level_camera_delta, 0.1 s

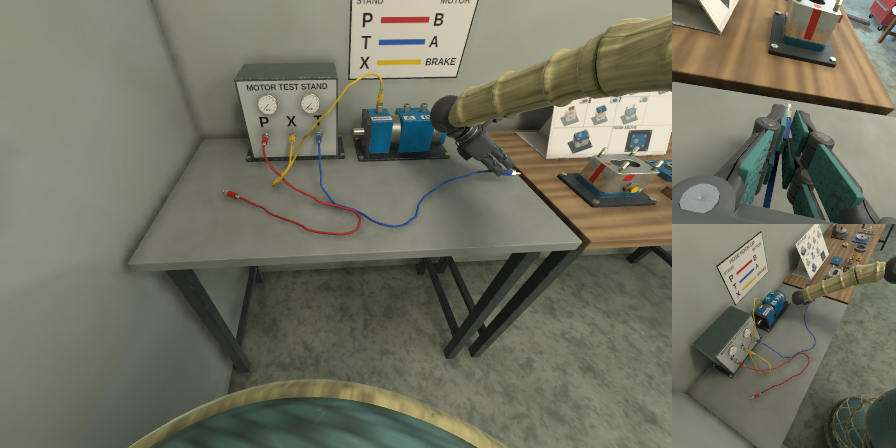R 465 409 659, 80 59 -7, -9 1 -100, 9. Camera 1322, 0 70 72, 100 0 0

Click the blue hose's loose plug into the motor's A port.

R474464521507505516491
